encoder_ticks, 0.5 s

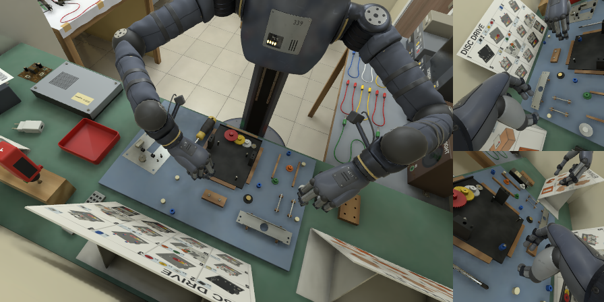R joints 63 45 -64 91 99 -64 -48, 549 -139 68, 6 7 -100, 12 99 8, 36, tips 15 21 124, 24 72 125, 6 72 125, -10 40 66, -22 39 60. L joints 68 46 -55 97 82 -74 -8, 574 169 165, 0 0 -100, -61 79 0, 35, tips 15 -22 125, 24 -72 126, 7 -72 125, -9 -40 66, -21 -39 60. Torso joints 653. Camera 869 -32 708, -54 -6 -84, -26 96 10
2764,2557,1319,3080,3171,1315,1498,36,15,21,124,24,72,125,6,72,125,-10,40,66,-22,39,60,2826,2568,1427,3150,2978,1204,1957,35,15,-22,125,24,-72,126,7,-72,125,-9,-40,66,-21,-39,60,653

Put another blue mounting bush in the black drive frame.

2852,2386,1321,2666,3224,1202,1285,36,15,21,124,24,72,125,6,72,125,-10,40,66,-21,39,60,2827,2568,1427,3150,2978,1204,1957,35,15,-22,125,24,-72,126,7,-72,125,-9,-40,66,-21,-39,60,653
